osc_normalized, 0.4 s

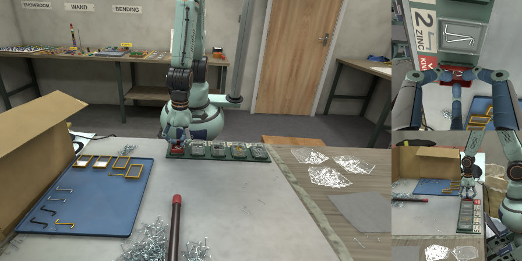R 249 -41 39, -1 0 -100, 91 -41 0, 20, tips 0 -17 133, 17 9 133, -15 9 133. Base. Camera 1017 14 488, -89 1 -45, -1 100 4

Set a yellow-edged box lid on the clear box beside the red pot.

[0.127, -0.109, 0.214, 0.005, 0.009, 0.295, 0.74, 0.000, 0.000, 0.000, -0.024, -0.008, -0.007, 0.000, 0.000, 0.000, 0.000, 0.000, 0.000]
